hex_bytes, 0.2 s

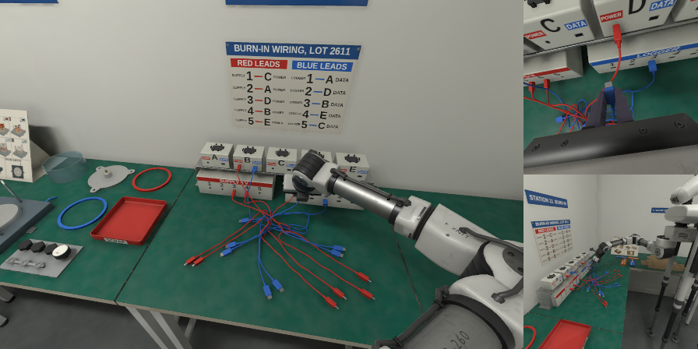R 123 525 558, 4 84 54, 100 1 -9, 16. Base. Head 7 39. Camera 658, 0 63 78, 100 0 0

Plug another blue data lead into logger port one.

86083CA007D57F3857FFF800800800800800
